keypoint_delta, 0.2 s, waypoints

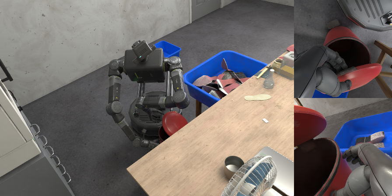R -64 1475 1172, 64 53 55, 65 0 -76, 80, tips 14 -1 124, 21 94 126, 4 94 125, -12 95 122, -27 96 107. L -54 1283 1289, 91 41 2, 41 -91 -8, 24, tips 15 -27 124, 21 -66 125, 4 -66 125, -12 -67 122, -27 -69 109. Camera 1793, -8 64 76, 99 13 0

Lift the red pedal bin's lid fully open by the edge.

R501501501504499496498499503t503501500i500500500m500500500r500500500l500500500 L534462483500499507505491510t500499500i500500500m500500500r500500500l500500500
